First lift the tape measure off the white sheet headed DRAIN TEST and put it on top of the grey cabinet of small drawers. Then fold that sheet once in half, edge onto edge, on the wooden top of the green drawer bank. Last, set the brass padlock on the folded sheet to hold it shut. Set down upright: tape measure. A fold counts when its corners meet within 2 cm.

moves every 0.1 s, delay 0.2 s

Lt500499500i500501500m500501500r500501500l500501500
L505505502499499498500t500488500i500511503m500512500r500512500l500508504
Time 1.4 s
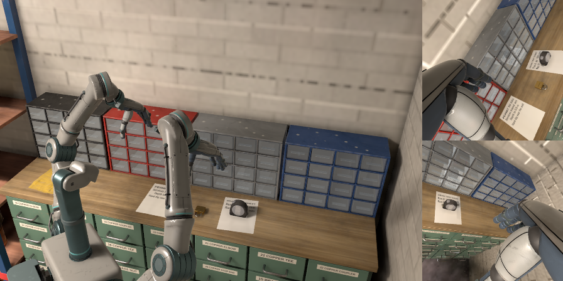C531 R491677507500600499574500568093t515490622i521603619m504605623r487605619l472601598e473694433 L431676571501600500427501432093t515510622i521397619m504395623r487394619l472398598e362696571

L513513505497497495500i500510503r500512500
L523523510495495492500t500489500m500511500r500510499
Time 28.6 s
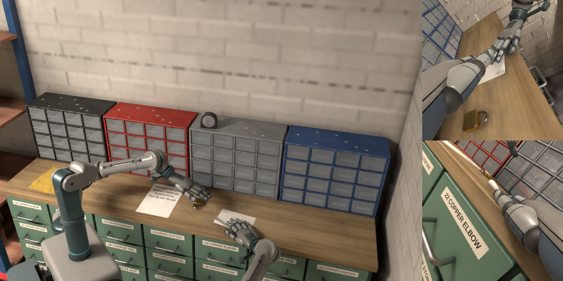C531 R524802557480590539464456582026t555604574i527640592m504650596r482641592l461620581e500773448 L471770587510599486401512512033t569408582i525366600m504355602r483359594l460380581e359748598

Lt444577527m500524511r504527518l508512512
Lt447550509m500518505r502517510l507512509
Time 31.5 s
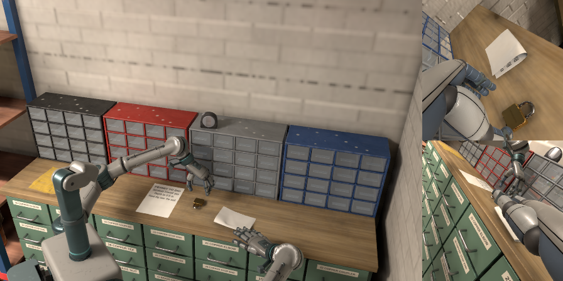C531 R529777517472592527456463582026t555604575i527640592m504650597r482642592l460620582e501761425 L485768606499600500406500534063t515491622i521414623m504413623r487413620l472412605e384746598

L500517500t501487499i500505501m500504500
L500522500500499500500t500498500i499500500m500501500
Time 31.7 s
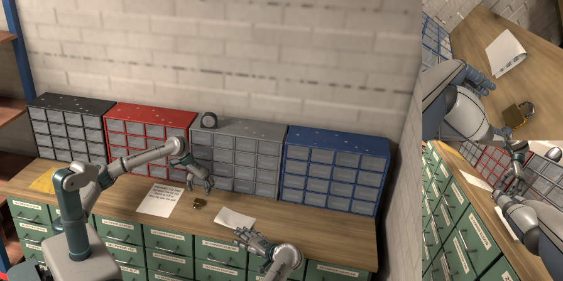C531 R529777517472592527456463582026t555604575i527640592m504650597r482642592l460620582e501761425 L485769606500600500406500534063t515491622i521413623m504414623r487413620l472413605e384746598

L500524500t501489498i500505500m500504499
L499522499500499500500t499505500i500500499m500501500
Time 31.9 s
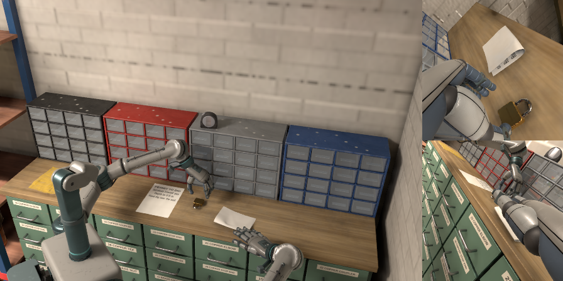C531 R529777517472592527456463582026t555604575i527640592m504650597r482642592l460620582e501761425 L485774606499600500406500534053t516483622i521416623m504416623r487415620l472414605e383748598

L499517499t500498500i500501500m500502500
L500510500t499508501i500499500m500499501
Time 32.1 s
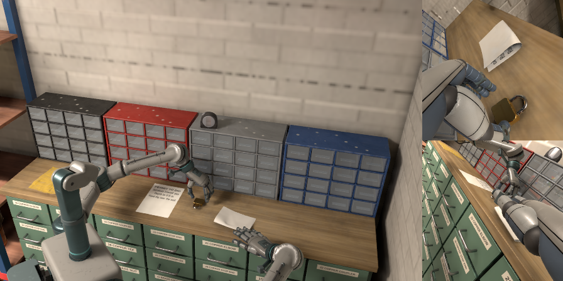C531 R529777517472592527456463582026t555604575i527640592m504650597r482642592l460620582e501761425 L485779605499600500406500533049t516481621i521417623m504417622r487415620l472414605e381750598

Lt500505500m500499500
hold
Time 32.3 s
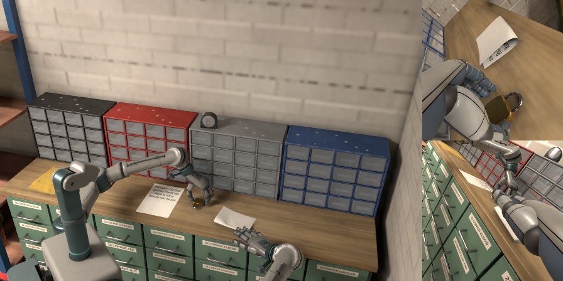C531 R529777517472592527456463582026t555604575i527640592m504650597r482642592l460620582e501761425 L485782605499600500406499533053t515484622i521416623m504417623r487415620l472414605e381750598

hold
L500500500
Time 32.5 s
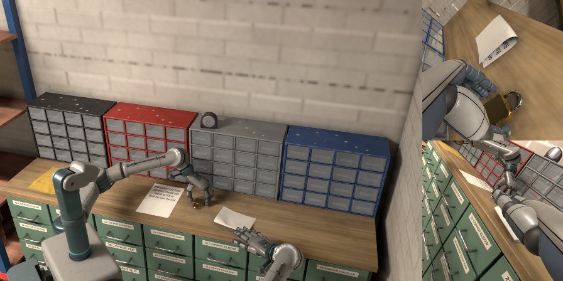C531 R529777517472592527456463582026t555604575i527640592m504650597r482642592l460620582e501761425 L485782605499600500406500533057t515488622i521416623m504416623r487415620l472414605e381750598

L500502500
L500504500
L500505500
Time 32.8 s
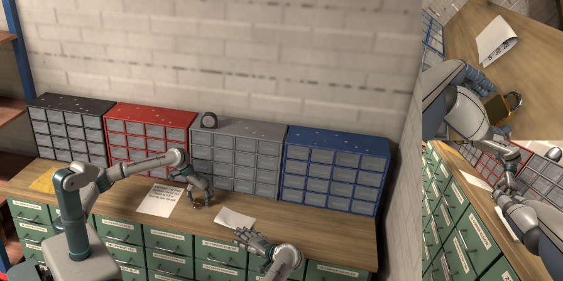C531 R529777517472592527456463582026t555604575i527640592m504650597r482642592l460620582e501761425 L485782606500600500406500533057t515488622i521416623m504416623r487415620l472414605e381750598

L500504500
L500500500
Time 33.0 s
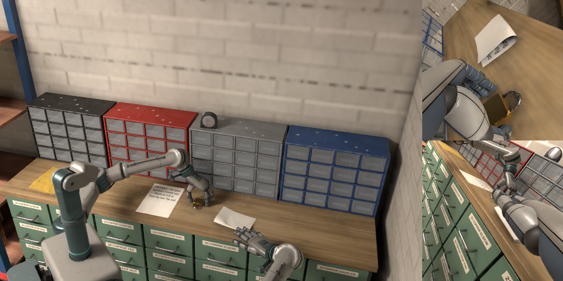C531 R529777517472592527456463582026t555604575i527640592m504650597r482642592l460620582e501761425 L485783605500600500406500533057t515489622i521416623m504417623r487415620l472414605e381751598

hold
hold
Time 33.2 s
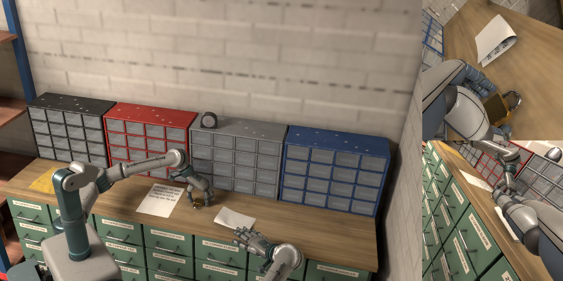C531 R529777517473592527456463582026t555604575i527640592m504650597r482642592l460620582e501761425 L485783605500600500406500533057t515489622i521416623m504416623r487415620l472414605e381751598

hold
Lm500499500
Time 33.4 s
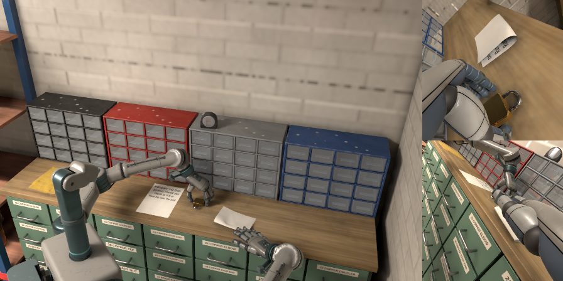C531 R529777517472592527456463582026t555604575i527640592m504650597r482642592l460620582e501761425 L485783605500600500406500533058t515489622i521416623m504416623r487415620l472414605e381750598

hold
Lt500492500i500507500m500509500r500509500l500509502
Lt500489500i500510500m500512500r500512500l501511502
Li500509500m500512500r500512500l501511502
Lt500504500i500508500m500511500r500511500l500511501
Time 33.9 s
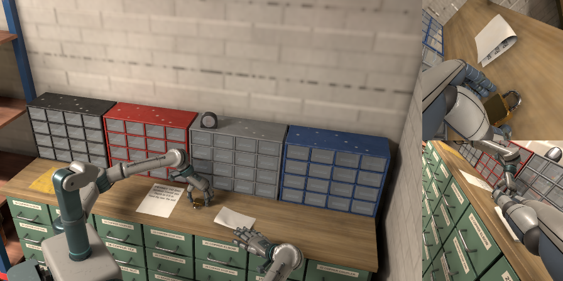C531 R529777517472592527456463582026t555604575i527640592m504650597r482642592l460620582e501761425 L485783605500600500406500533049t515485622i521420623m504421623r487420620l472419607e381750598

Lt500508500i500508500m500499500r500506500
Lt500503500i500505500m500500499r500505500l500505500
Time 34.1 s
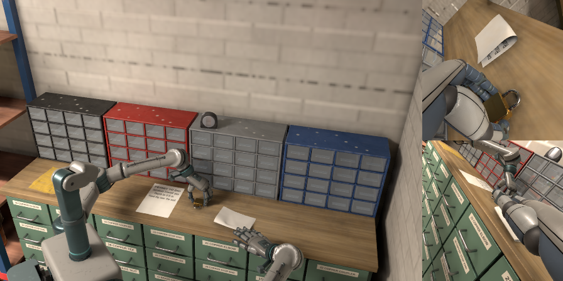C531 R529777517472592527456463582026t555604575i527640592m504650597r482642592l460620582e501761425 L485783605500600500406500533039t515480622i521426623m504428623r487428620l473426608e381750598

Lt500490499i500507499m500503499r500502500
Lt501480497i500510498m500507499
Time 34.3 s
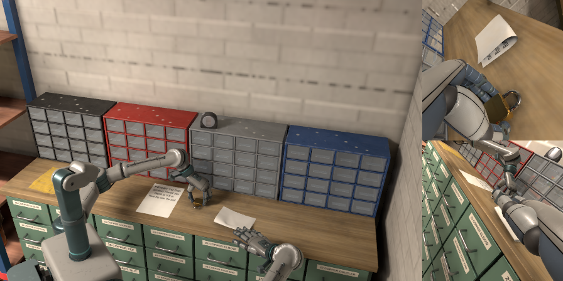C531 R529777517472592527456463582026t555604575i527640592m504650597r482642592l460620582e501761425 L485783605500600500406500533041t515486622i521431623m504429623r487433620l472432608e381750598

Lt502477495i500512497m500507499r500502500l500501500
hold
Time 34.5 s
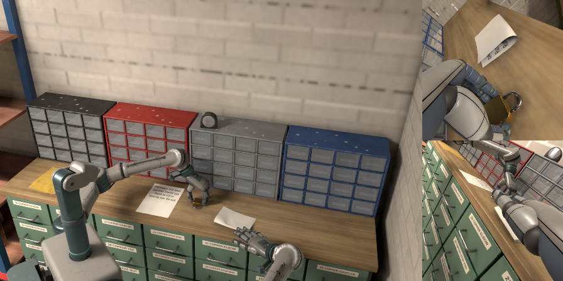C531 R529777517472592527456463582026t555604575i527640592m504650597r482642592l460620582e501761425 L485783605499600500406499533037t515483622i521432623m504431622r487434620l472433608e381750598

Lt502476494i499517496m500509498r500505500l500505500
L500500500
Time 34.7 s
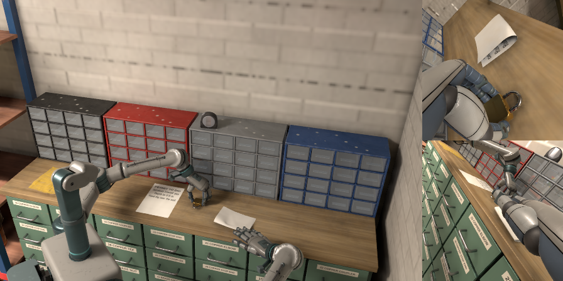C531 R529777517472592527456463582026t555604575i527640592m504650597r482642592l460620582e501761425 L485783605499600500406499533035t515482622i522432623m504431623r487436620l472434608e381750598

hold
L500496500i499516496
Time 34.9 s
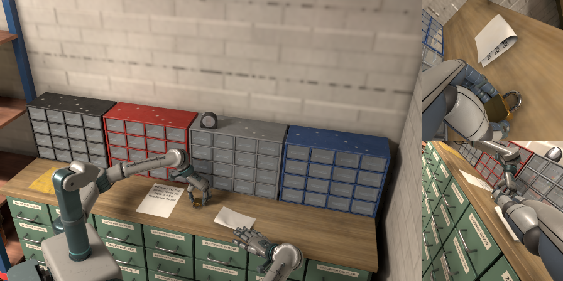C531 R529777517472592527456463582026t555604575i527640592m504650597r482642592l460620582e501761425 L485783605500600500406500533035t515482622i521433623m503432623r487439620l472437608e381750598

L500486500
L505476497
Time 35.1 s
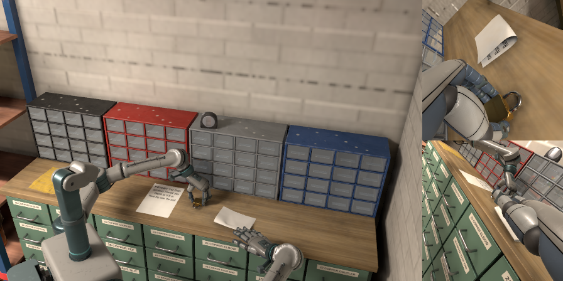C531 R529777517472592527456463582026t555604575i527640592m504650597r482642592l460620582e501761425 L485782605499600500406499533035t515482622i521433623m503432623r487440620l472438608e381750598

L515469490
L526472482
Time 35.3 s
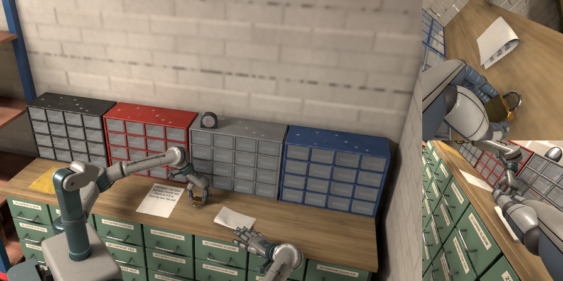C531 R529777517472592527456463582026t555604575i527640592m504650597r482642592l460620582e501761425 L486778605500600500406500533035t515482622i521433623m503432623r487440620l472438608e382748598

L536485476e535492492
L541496473e538497489
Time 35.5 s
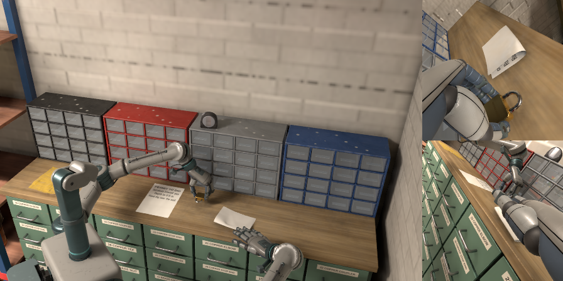C531 R529777517473592527456463582026t555604575i527640592m504650597r482642592l460620582e501761425 L491771601500600500406500533035t515482622i521433623m503433623r487440620l472438608e388745597

L542501472e538497486
L542501472e538496483
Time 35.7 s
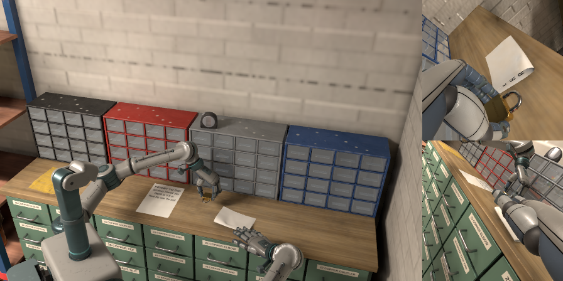C531 R530777517472592527456463582026t555604575i527640592m504650597r482642592l460620582e501761424 L500770595499600500406499533035t515482622i521433623m503433623r487440620l472438608e396744594

L541501472e538496481
L536508475e534500481
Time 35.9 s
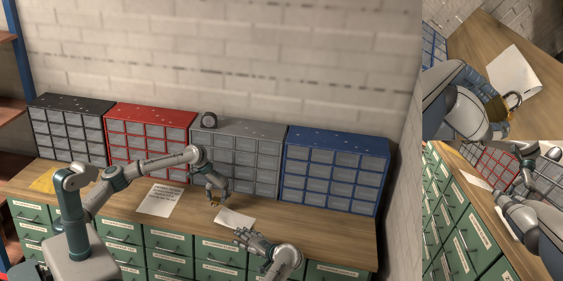C531 R530777517472592527456463582026t555604575i527640592m504650597r482642592l460620582e501761425 L509770589499600500406499533035t515482622i521433623m503433623r487440620l472438608e405743590

L525519483
L515525491
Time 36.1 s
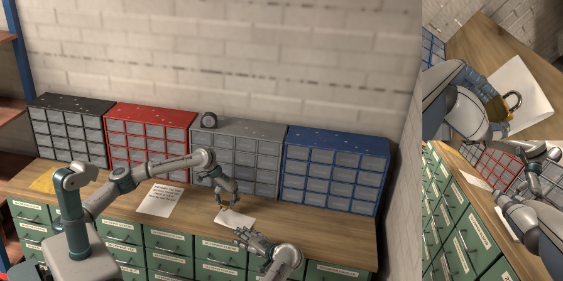C531 R530777517472592527456463582026t555604575i527640592m504650597r482642592l460620582e501761425 L517771583499600500406499533035t515482622i521433623m503432623r487440620l472438608e412743586

L506522497
L501517499
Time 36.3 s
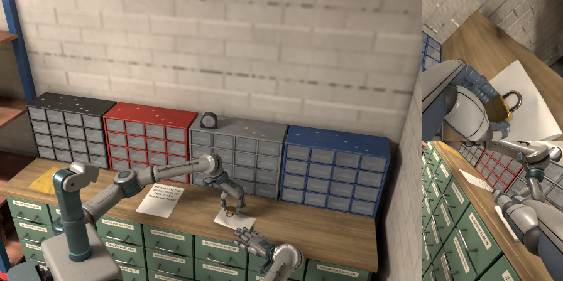C531 R530777517472592527456463582026t555604575i527640592m504650597r482642592l460620582e501761425 L521777581499600500406499533035t515482622i521433623m503432623r487440620l472438608e415745584

L499508500
Lt502474492i500517496m501510497r500502500l500502500
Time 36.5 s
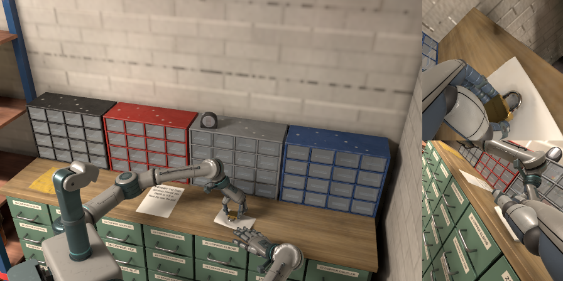C531 R529777517472592527456463582026t555604575i527640592m504650597r482642592l460620582e501761425 L522781581499600500406499533035t515482622i521433623m503432623r487440620l472438608e415746584

hold
hold
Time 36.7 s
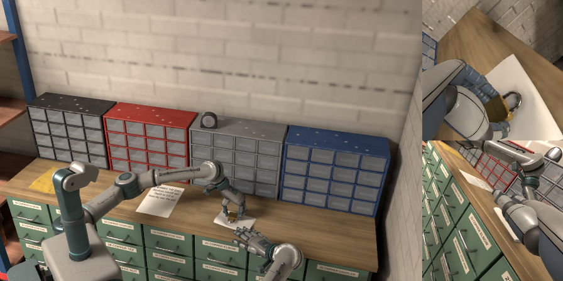C531 R529777517472592527456463582026t555604575i527640592m504650597r482642592l460620582e501761425 L521782581500600500406499533035t515482622i521433623m503432623r487440620l472438608e415747585

L500500500
L500501500
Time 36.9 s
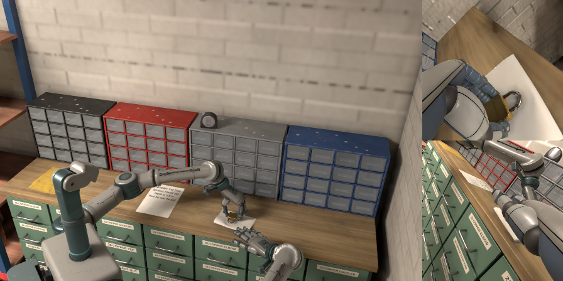C531 R530777517472592527456463582026t555604575i527640592m504650597r482642592l460620582e501761425 L521782581500600500406499533035t515482622i522433623m504432623r488441620l472440608e415747585

L500503500
L500504500
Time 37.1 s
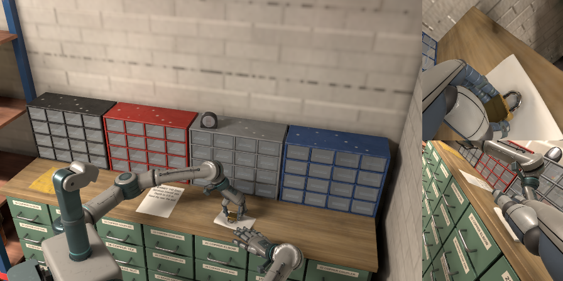C531 R529777517472592527456463582026t555604575i527640592m504650597r482642592l460620582e501761425 L522782581500600500406500533035t515482622i522433623m504432623r488442620l472440608e415747585

L500504500
L500499500
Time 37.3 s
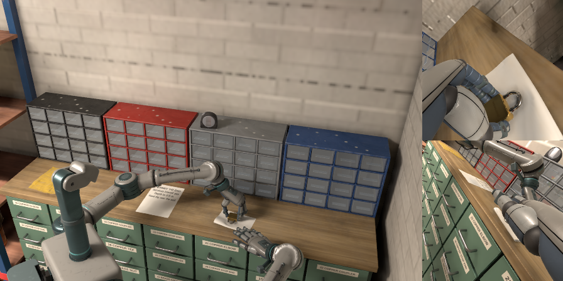C531 R529777517472592527456463582026t555604575i527640592m504650597r482642592l460620582e501761425 L522782581500600500406500533035t515482622i522433623m504432623r488442620l472440608e415747585

hold
L500500500
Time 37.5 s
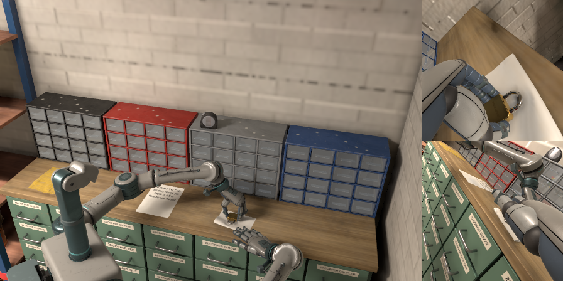C531 R529777517473592527456463582026t555604575i527640592m504650597r482642592l460620582e501761425 L521782581500600500406500533035t515482622i522433623m504432623r488442620l472440608e415747585

hold
hold
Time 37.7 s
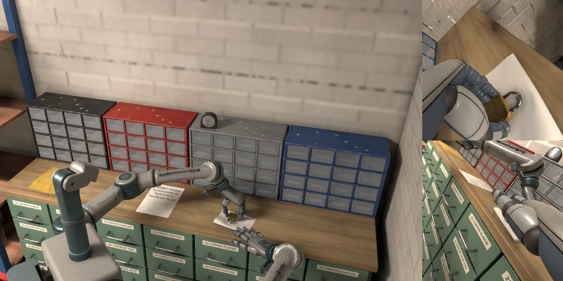C531 R530777517472592527456463582026t555604575i527640592m504650597r482642592l460620582e501761425 L522782581500600500406500533035t515482622i522433623m504432623r488442620l472440608e415747585

hold
Lt502476494i499515497m500508498r500499500l500499500
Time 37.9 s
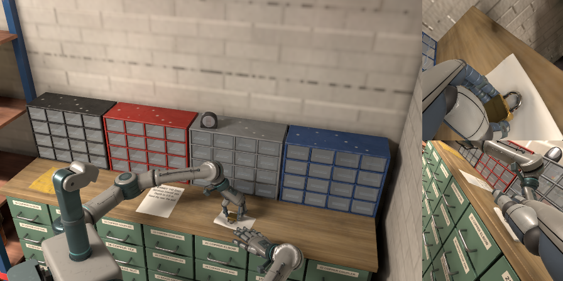C531 R529777517472592527456463582026t555604575i527640592m504650597r482642592l460620582e501761425 L521782581500600500406500533035t515482622i522433623m504432623r488442620l472440608e415747585

Lt501489498i499501500m500497500r500489501l499489500
L500500500t500506501i499485500m500485500r500476501l499478498
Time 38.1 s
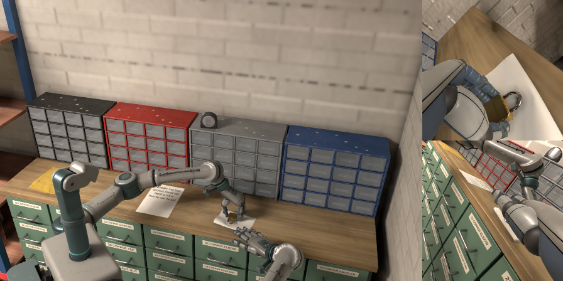C531 R530777517472592527456463582026t555604575i527640592m504650597r482642592l460620582e501761425 L521782581500600500406500533035t515482622i522433623m504432623r488441620l472440608e415747585

Lt500511500i500480500m500481500r500474500l500477497
Lt500515499i500480498m500482499
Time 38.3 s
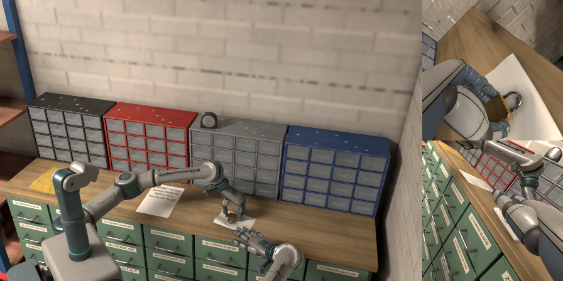C531 R529777517472592527456463582026t555604575i527640592m504650597r482642592l460620582e501761425 L521782581500600500406500533037t515482622i521431624m504430624r487435621l471433608e415747585

Lt500509499i500490499m500491499r500490499l501489497
Lt500503500r500495499
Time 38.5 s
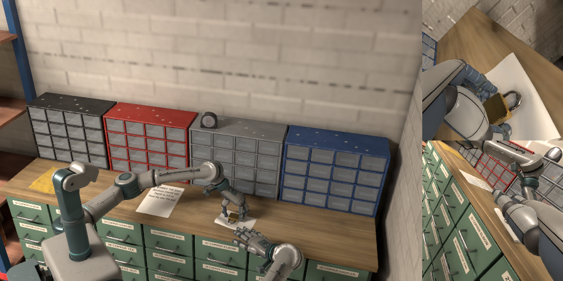C531 R529777517472592527456463582026t555604575i527640592m504650597r482642592l460620582e501761425 L521782581500600500406500533063t515492622i521413623m504414623r487414620l472416606e415747585

hold
hold
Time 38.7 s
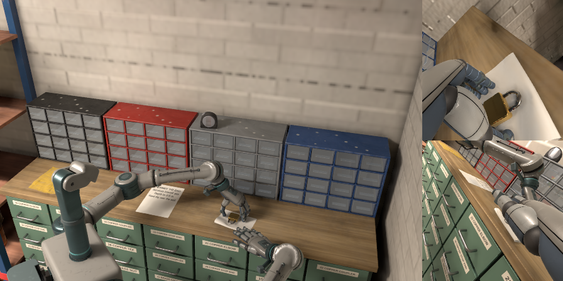C531 R529777517472592527456463582026t555604575i527640592m504650597r482642592l460620582e501761425 L522782581500600500406500533070t515495622i521410623m504410623r487411620l472411604e415747585

hold
L500496500
L500486500
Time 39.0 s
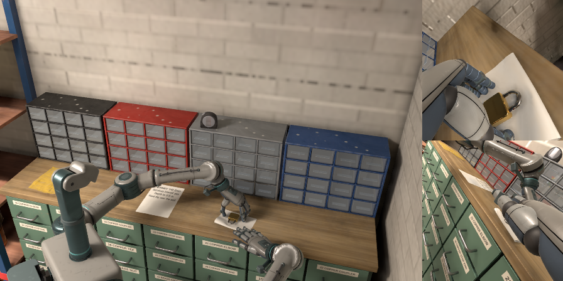C531 R529777517472592527456463582026t555604575i527640592m504650597r482642592l460620582e501761425 L521782581500600500406500533070t515495622i521410623m504410623r487410619l472409604e415747585

L498474499
L494464498
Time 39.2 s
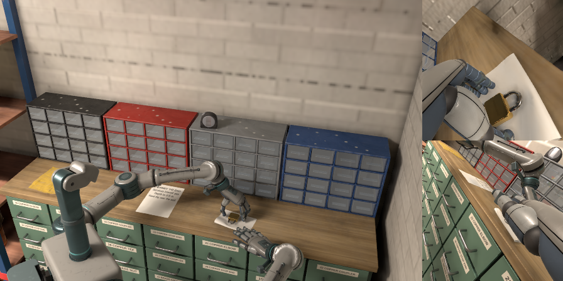C531 R530777517472592527456463582026t555604575i527640592m504650597r482642592l460620582e501761425 L521781581499600500406499533070t515495622i521410623m504410623r487410619l472409604e415747585

L486461495
L475464491e479487511
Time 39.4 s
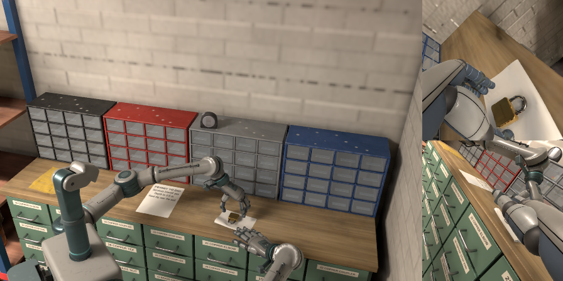C531 R530777517472592527456463582026t555604575i527640592m504650597r482642592l460620582e501761425 L520772580500600500406500533070t515495622i521410623m504410623r487410619l472409604e414742584

L465470488e471492516
L460475486
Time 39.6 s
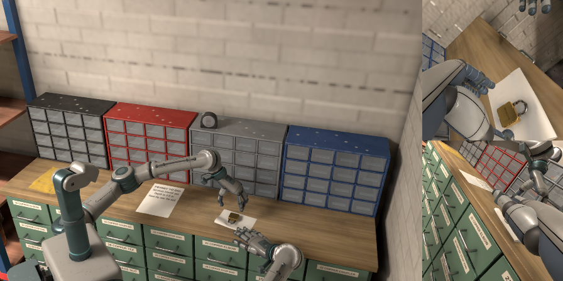C531 R530777517472592527456463582026t555604575i527640592m504650597r482642592l460620582e501761425 L515764578500600500406500533070t515495622i521410623m504410623r487410619l472409604e410739587

L461479486
L463481486
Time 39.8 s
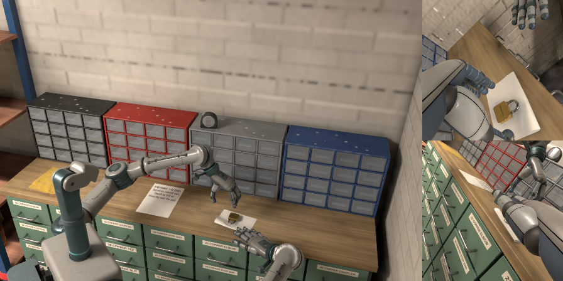C531 R529777517472592527456463582026t555604575i527640592m504650597r482642592l460620582e501761425 L507759575500600500406500533070t515495622i521410623m504410623r487410619l472409604e402737590

L468484487
L476488491
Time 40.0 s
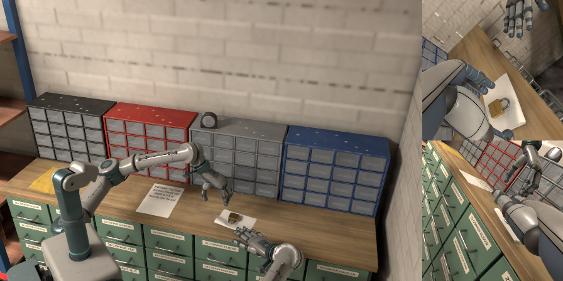C531 R529777517472592527456463582026t555604575i527640592m504650597r482642592l460620582e501761425 L498754572500600501406500533070t515495622i521410623m504410623r487410619l472409604e395735593

L486493495
L495498498
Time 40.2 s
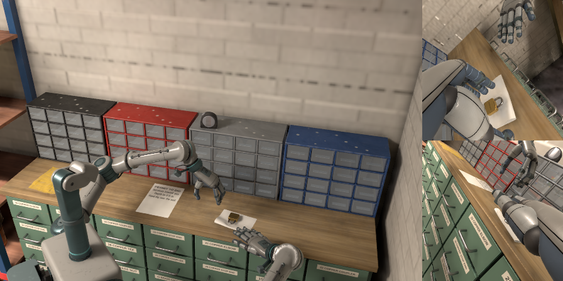C531 R529777517472592527456463582026t555604575i527640592m504650597r482642592l460620582e501761425 L492752570500600500406500533070t515495622i521410623m504410623r487410619l472409604e390733594

hold
hold
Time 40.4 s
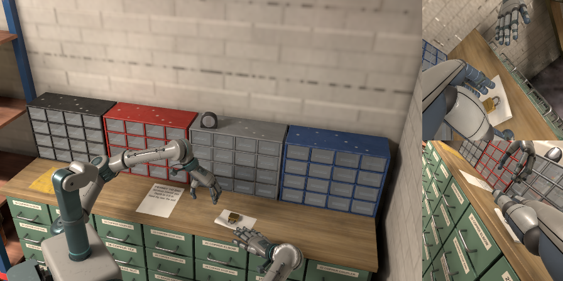C531 R529777517472592527456463582026t555604575i527640592m504650597r482642592l460620582e501761425 L491751570500600500406500533070t515495622i521410623m504410623r487410619l472409604e389733594

L500500500
hold
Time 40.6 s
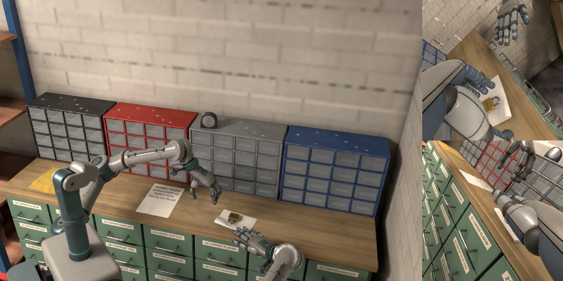C531 R530777517472592527456463582026t555604575i527640592m504650597r482642592l460620582e501761425 L491751570499600500406499533070t515495622i521410623m504410623r487410619l472409604e389733594

hold
hold
